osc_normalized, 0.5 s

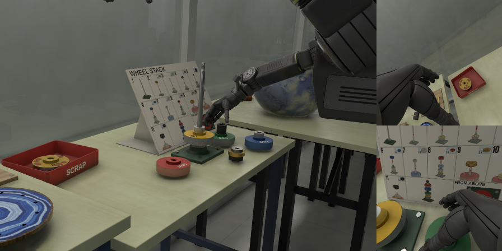R 453 -528 828, 7 67 -74, 90 -36 -24, 81, tips 13 -10 103, 18 89 104, 4 89 105, -11 90 103, -24 88 86. L 566 -53 1225, 0 0 -100, -100 0 0, 81, tips 13 10 103, 18 -89 104, 3 -90 105, -11 -90 102, -24 -88 86. Base. Camera 114 876 1207, 29 -92 -27, -95 -31 5

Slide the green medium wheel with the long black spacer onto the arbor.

[-0.024, -0.090, -0.042, 0.000, 0.000, 0.000, -1.00, 0.000, 0.000, 0.000, 0.000, 0.000, 0.000, 0.000, 0.000, 0.000, 0.000, 0.000, 0.000, 0.000, 0.000, 0.000, 0.000, 0.000, 0.000, 0.000, 0.000, 0.000, -1.00, 0.000, 0.000, 0.000, 0.000, 0.000, 0.000, 0.000, 0.000, 0.000, 0.000, 0.000, 0.000, 0.000, 0.000, 0.000, 0.000, 0.000, 0.000]
